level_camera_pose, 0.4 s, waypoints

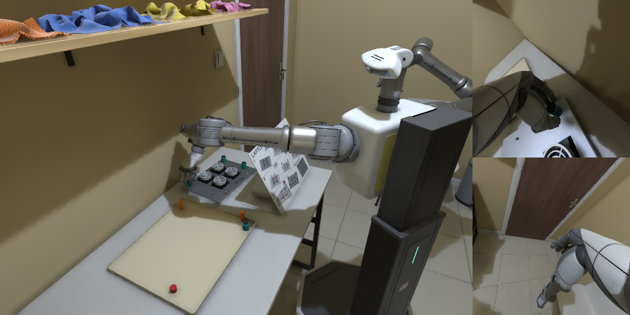R 782 457 1490, 0 100 0, -46 0 89, 104, tips 9 -10 133, 25 112 135, 7 113 135, -11 113 131. L -263 778 1163, 0 100 0, 59 -1 80, 32, tips 15 -27 134, 26 -75 135, 7 -75 135, -11 -43 71. Base. Camera 819, -2 49 87, 100 5 0
R696614623500600500454500589104t500500500i500500500m500500500r500500500 L434694541500600500559499580032t500500500i500500500m500500500r500500500 B500500500

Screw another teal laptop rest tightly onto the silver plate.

R696614622500600500454500589104 L434694540500600499559501581030t500498500i500502500m500502500
